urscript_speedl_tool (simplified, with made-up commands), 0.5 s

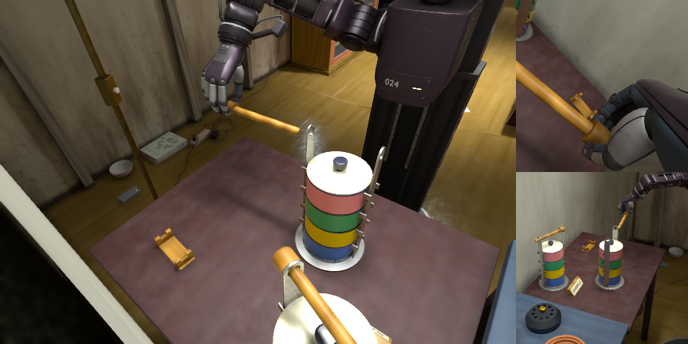R -76 298 534, 0 100 2, -56 1 -83, 20, tips 13 23 104, 18 56 105, 4 55 106, -10 50 102, -23 52 92. Base. Camera 564, -5 67 74, 100 7 0

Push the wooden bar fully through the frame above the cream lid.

speedl(in_tool([0.020, 0.002, -0.011, -0.01, 0.02, 0.06]), a=5)
rq_move(239)
set_thumb([0.000, 0.000, 0.000])
set_index([0.000, 0.000, 0.000])
set_middle([0.000, 0.000, 0.000])
set_ring([0.000, 0.000, 0.000])
set_little([0.000, 0.000, 0.000])
set_base([0.000, 0.000, 0.000])
